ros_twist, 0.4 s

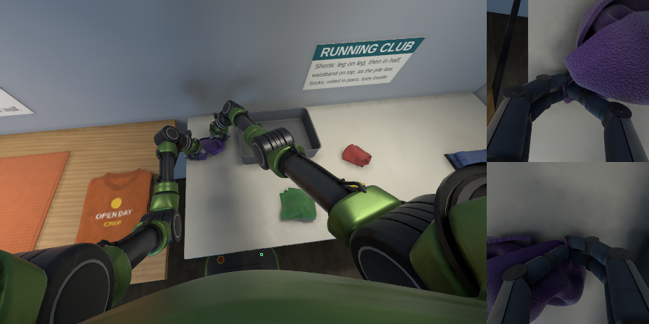R 702 51 817, 18 5 -98, 24 -97 -1, 0, tips 0 -7 141, 12 10 144, -12 11 144. L 608 172 816, 16 1 -99, 4 -100 0, 0, tips 0 7 142, 12 -10 145, -12 -10 144. Base. Camera 99 -7 1636, 48 -5 -88, -11 -99 0

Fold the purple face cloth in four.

right_twist: {linear: {x: -0.001, y: 0.006, z: 0.000}, angular: {x: 0.00, y: 0.00, z: 0.00}}
right_gripper: {position: 0.000}
right_thumb: {thumb_x: 0.000, thumb_y: 0.000, thumb_z: 0.000}
right_index: {index_x: 0.000, index_y: 0.000, index_z: 0.000}
right_middle: {middle_x: 0.000, middle_y: 0.000, middle_z: 0.000}
left_twist: {linear: {x: 0.000, y: -0.006, z: -0.001}, angular: {x: 0.00, y: 0.00, z: 0.00}}
left_gripper: {position: 0.000}
left_thumb: {thumb_x: 0.000, thumb_y: -0.015, thumb_z: -0.011}
left_index: {index_x: 0.000, index_y: 0.011, index_z: -0.007}
left_middle: {middle_x: 0.000, middle_y: 0.011, middle_z: -0.006}
cmd_vel: {linear: {x: 0.000, y: 0.000}, angular: {z: 0.000}}
